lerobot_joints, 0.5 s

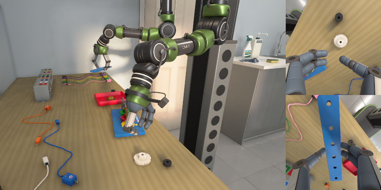R joints 20 -11 105 -15 -58 -156, 424 -368 145, -2 1 -100, -77 64 2, 33, tips 0 -26 145, 12 25 147, -12 25 146. L joints 19 -3 88 -12 -52 -158, 458 363 85, -7 -7 -100, 80 59 -10, 27, tips 0 22 130, 12 -21 131, -12 -21 131. Torso joints 835. Base. Camera 649 807 374, -38 -86 -33, -92 40 2
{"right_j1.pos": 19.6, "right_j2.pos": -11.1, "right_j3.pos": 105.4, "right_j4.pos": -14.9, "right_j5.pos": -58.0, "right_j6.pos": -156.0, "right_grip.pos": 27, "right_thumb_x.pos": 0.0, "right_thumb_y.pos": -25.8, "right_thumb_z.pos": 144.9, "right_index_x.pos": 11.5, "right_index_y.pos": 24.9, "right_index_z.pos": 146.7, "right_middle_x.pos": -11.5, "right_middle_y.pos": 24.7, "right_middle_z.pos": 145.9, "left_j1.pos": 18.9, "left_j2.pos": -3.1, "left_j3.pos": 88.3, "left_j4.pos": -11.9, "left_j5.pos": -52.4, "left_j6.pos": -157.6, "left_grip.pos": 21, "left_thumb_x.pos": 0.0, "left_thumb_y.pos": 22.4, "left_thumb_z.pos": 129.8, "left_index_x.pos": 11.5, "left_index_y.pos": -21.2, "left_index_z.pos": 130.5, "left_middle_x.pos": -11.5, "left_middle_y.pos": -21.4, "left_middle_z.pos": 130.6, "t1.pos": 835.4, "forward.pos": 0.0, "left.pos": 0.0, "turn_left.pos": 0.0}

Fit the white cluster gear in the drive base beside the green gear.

{"right_j1.pos": 19.6, "right_j2.pos": -11.1, "right_j3.pos": 105.5, "right_j4.pos": -14.9, "right_j5.pos": -58.1, "right_j6.pos": -156.0, "right_grip.pos": 15, "right_thumb_x.pos": 0.0, "right_thumb_y.pos": -5.7, "right_thumb_z.pos": 137.9, "right_index_x.pos": 11.5, "right_index_y.pos": 8.0, "right_index_z.pos": 141.8, "right_middle_x.pos": -11.5, "right_middle_y.pos": 7.5, "right_middle_z.pos": 140.7, "left_j1.pos": 21.9, "left_j2.pos": 0.7, "left_j3.pos": 76.8, "left_j4.pos": -15.1, "left_j5.pos": -44.9, "left_j6.pos": -153.7, "left_grip.pos": 21, "left_thumb_x.pos": 0.0, "left_thumb_y.pos": 22.4, "left_thumb_z.pos": 129.8, "left_index_x.pos": 11.5, "left_index_y.pos": -21.3, "left_index_z.pos": 130.4, "left_middle_x.pos": -11.5, "left_middle_y.pos": -21.7, "left_middle_z.pos": 131.0, "t1.pos": 835.5, "forward.pos": -0.1, "left.pos": 0.1, "turn_left.pos": 0.0}
